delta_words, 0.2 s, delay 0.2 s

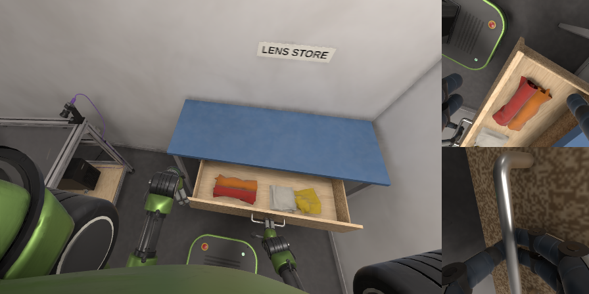R 231 993 160, 13 65 75, 11 -76 64, 0, tips 0 -8 144, 12 2 143, -12 2 144. L -162 782 260, 14 99 -2, -27 6 96, 107, tips 0 63 146, 12 -61 147, -12 -62 147. Base. Camera 1730, 0 86 52, 100 0 0

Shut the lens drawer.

R right 4 up 4 away 30 tipaway 4 tipright 1t500514493i500497498m500496498 L right 0 open 1t500500500i500500500m500500500 B500500500
